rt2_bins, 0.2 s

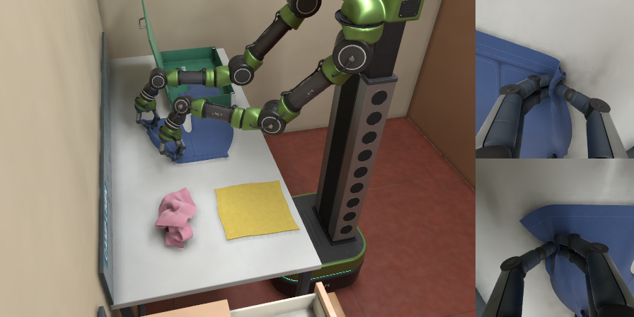R 724 -278 814, -2 0 -100, -99 -12 2, 0, tips 0 -6 140, 12 7 143, -12 9 143. L 647 -48 815, -2 -1 -100, 98 21 -3, 0, tips 0 7 141, 12 -10 143, -12 -9 144. Base. Camera 723 1332 1953, -19 -74 -65, -97 24 1

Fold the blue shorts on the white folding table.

0 127 128 128 128 128 128 254 128 130 127 128 127 127 128 126 127 127 128 128 128 128 128 255 128 127 127 128 129 127 128 129 127 128 128 128
